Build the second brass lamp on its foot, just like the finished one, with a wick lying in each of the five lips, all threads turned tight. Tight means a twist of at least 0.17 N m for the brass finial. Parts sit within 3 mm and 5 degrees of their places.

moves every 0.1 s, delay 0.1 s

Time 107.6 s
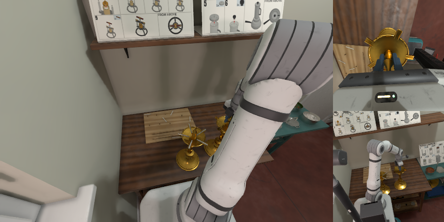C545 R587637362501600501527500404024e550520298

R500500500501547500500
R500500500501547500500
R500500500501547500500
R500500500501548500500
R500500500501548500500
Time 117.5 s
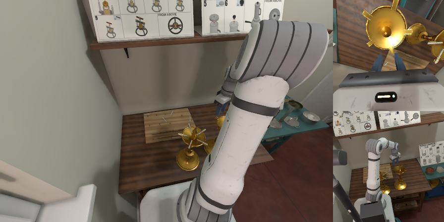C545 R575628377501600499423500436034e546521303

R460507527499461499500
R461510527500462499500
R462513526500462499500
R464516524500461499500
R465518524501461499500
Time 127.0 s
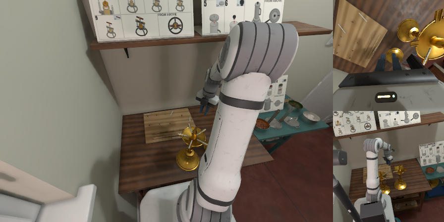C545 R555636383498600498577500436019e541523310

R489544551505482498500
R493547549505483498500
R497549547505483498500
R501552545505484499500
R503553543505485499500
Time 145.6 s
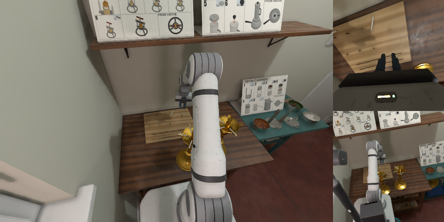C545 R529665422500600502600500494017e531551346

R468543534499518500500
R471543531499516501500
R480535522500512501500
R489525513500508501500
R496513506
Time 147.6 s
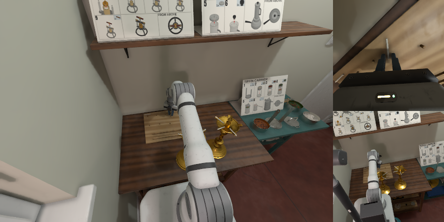C545 R512701440500600500592500461017e521588365

hold
hold
hold
hold
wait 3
R500493499
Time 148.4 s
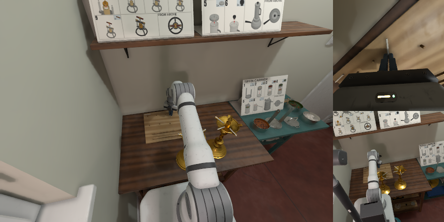C545 R512701440500600500592500461004e521588365

R500486498
R502486490
R505492481
R505500482
R503506488
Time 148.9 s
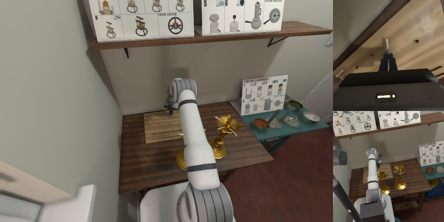C545 R513697436500600500592500461004e521581362

R502511494499500500500
R501511498
R500506500
R500502500500500500511
hold
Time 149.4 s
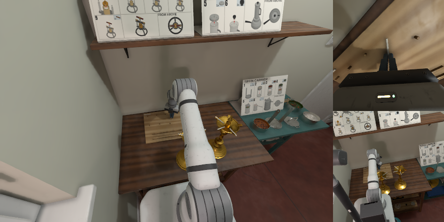C545 R514701433500600499592500461004e522582363

R500500500
hold
hold
hold
R500492500501500500500
R501484501
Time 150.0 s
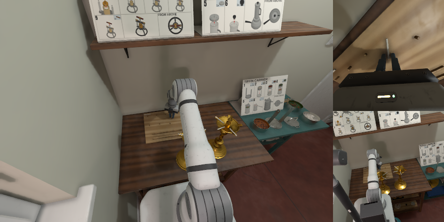C545 R514701433500600499592500461015e522582363

R504475508504500499500
R506473514507500497504
R507480516508500497500
R505489513506500497500
R504495509
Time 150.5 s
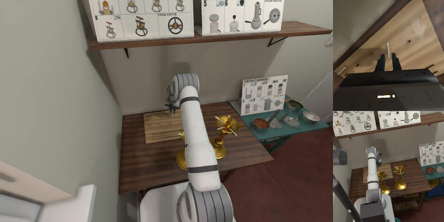C545 R516690438503600508592500461019e522574360

hold
hold
R500500500501500500500
hold
hold
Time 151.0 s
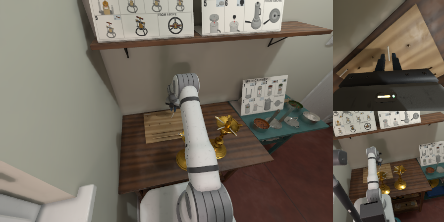C545 R517689440505599511592500461019e522574360

R501506501
R501513502
R501518502
R501520502
R501519503
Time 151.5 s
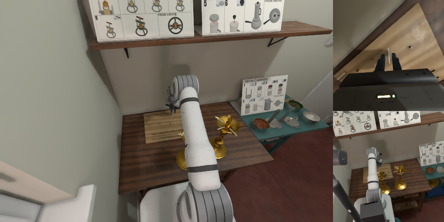C545 R517694440505599511592500461019e522578361

R501517502
R501510502
R500504500
R500500500
R500500500500500500481
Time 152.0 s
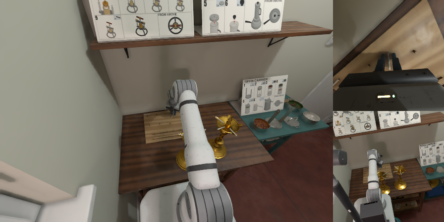C545 R517701442505599511592500461019e522584363

hold
hold
hold
hold
hold
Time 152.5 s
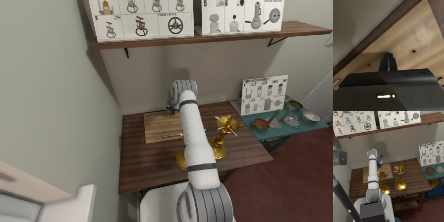C545 R517701442505599511592500461004e522584363

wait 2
R500490499500499500500
R502479499499497500500
R511465496499492500500
R521458492498487501500
R530453488498484501500
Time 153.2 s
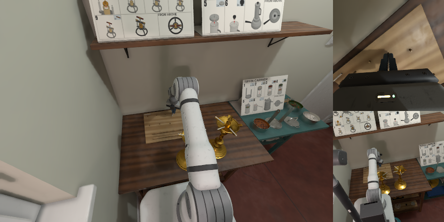C545 R519693441504599511594500466004e524577361

R535453484497482501500
R538455481497480500500
R540457479497479500500
R542459476496478500500
R542461474496478500500
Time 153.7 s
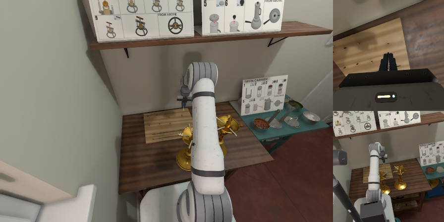C545 R537669433500600508600500500004e535558351

R542463472496477499500
R542464470497476499500
R543466467497476499500
R543468465497476498500
R542470463496476498500
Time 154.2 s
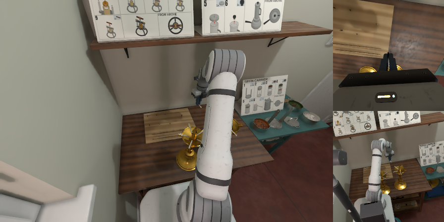C545 R560649417499600502591500542004e546543338

R540471461496475498500
R540474458497475497500
R539476455498476497500
R537479453498476497500
R536482451497476497500
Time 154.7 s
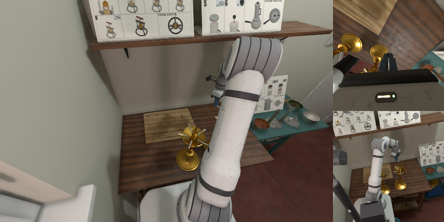C545 R581635396503600498564500577004e552531321

R533486448498476497500
R529491447498477497500
R522498451499479497500
R515506458499482497500
R507510472499487498500
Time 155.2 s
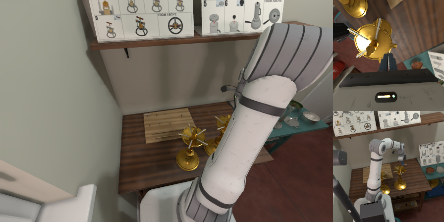C545 R597629369509600498526500596004e552522302

R501511486499491498500
R498508495
R498504499
hold
hold
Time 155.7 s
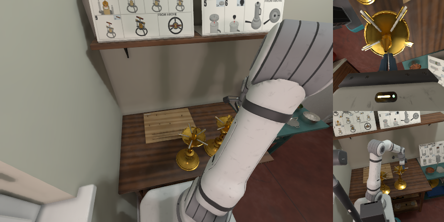C545 R599633361513599498512500599004e551520298

R500500500
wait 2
R496505501
R492510502
R493513501500499500500
R496513500
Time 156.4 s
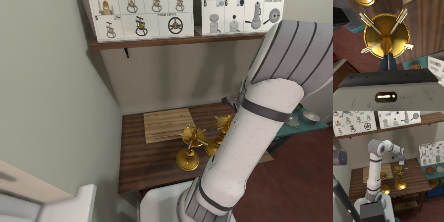C545 R597635361512599498512500599004e551520299

R498508500
R499503500500500500510
hold
hold
hold
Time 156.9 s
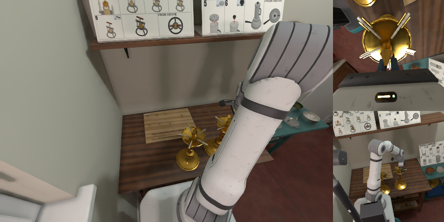C545 R596639361512599498512500599014e552521301

R500500500
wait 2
R503490500500501500500
R507481497500504500500
R513481488500515500500
R518487479500526500500
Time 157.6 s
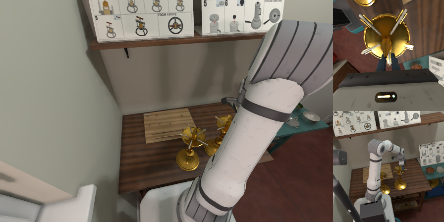C545 R598634360512599498516500599014e551520299

R517492474500535500500
R511493474500539500500
R498495480500540500500
R486497488499540500500
R474500498499540500500
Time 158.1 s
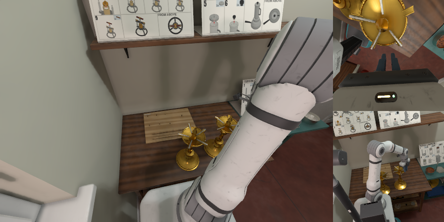C545 R602630349508599492574500567014e551519293

R469503505499538500500
R474506506500529500500
R484507505500520500500
R492505503500510500500
hold
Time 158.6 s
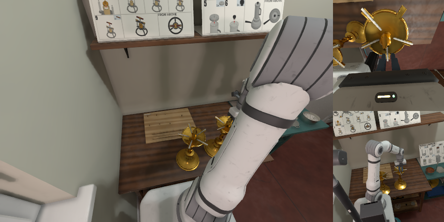C545 R591632350503599488598500522014e549518294

R499501501
R500500500500500500500
R500500500
hold
hold
R499505502
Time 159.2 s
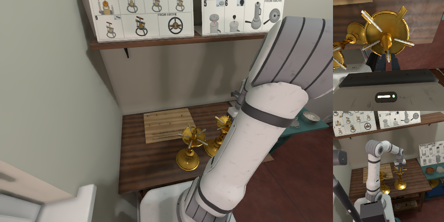C545 R590633351503599488598500519014e549519294

R499510504
R499512505
R499510504
R499507502
hold
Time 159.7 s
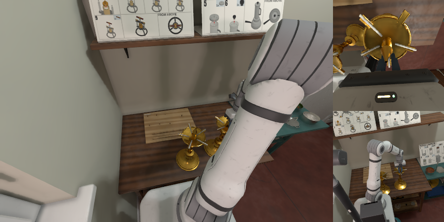C545 R589638353503599488598500519014e550520298

R500501500
R500500500500500500486
hold
R500500500
hold
hold
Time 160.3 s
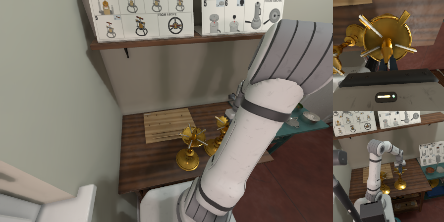C545 R589638353503599488598500519005e551520298

hold
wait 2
R500496500
R500491499
R500492499
R500496500
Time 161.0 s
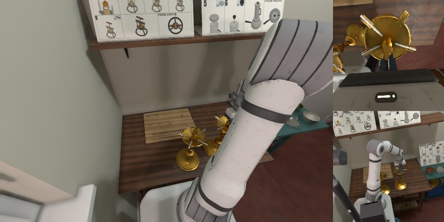C545 R589636353503599488598500519004e550520297

hold
R500499501
R500499500
hold
hold
R500504501
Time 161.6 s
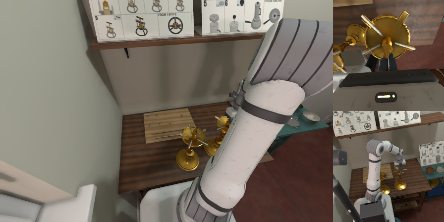C545 R589635353503599488598500519004e550520297

R500507501
R500506501
R500502501500500500510
hold
R500500500
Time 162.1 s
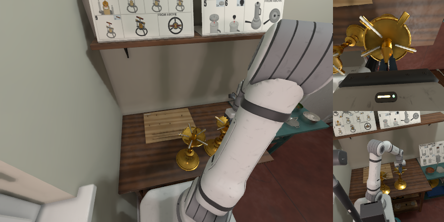C545 R589637353503599488598500519004e551520298

hold
hold
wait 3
R501489497
R500476494
R495463493501500501500
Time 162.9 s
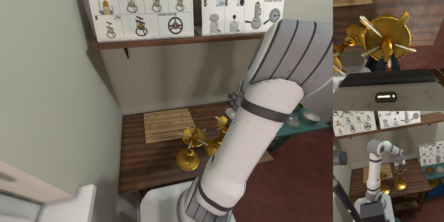C545 R589636353502599488598500519014e550520297

R487456494502500501540
R474457498502500500540
R461463503502500500540
R450474511502500501540
R443483518502500501540
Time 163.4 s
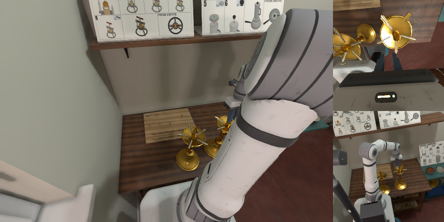C545 R579615351502600491598499520026e540515282

R439493523503500501535
R439501526503500501500
R440509528503501502500
R442514531503501502500
R443518533503500502500
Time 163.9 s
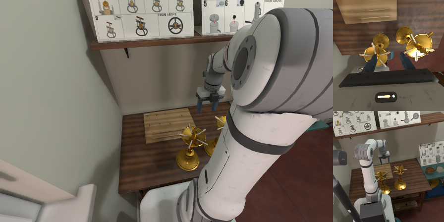C545 R548612363501600496598499519070e535515282

R445521534504500501500
R447525535504500501500
R449527536504500502500
R451530537503500502500
R453533537503500501500
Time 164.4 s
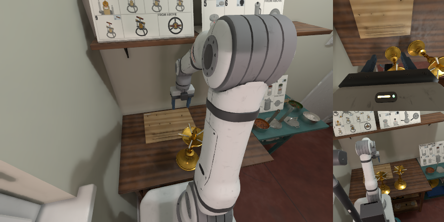C545 R519623381500600502598500519070e529519299

R454535538504500501500
R455536538504500501500
R457537538504500501500
R459539539504500501500
R461541539504500502500
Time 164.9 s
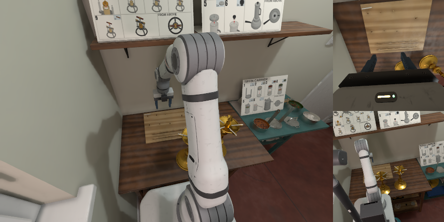C545 R495641400499600507598500519070e517530322

R463543539
R464544539503500501500
R466545540504500501500
R468546539504500501500
R470547539503500501500
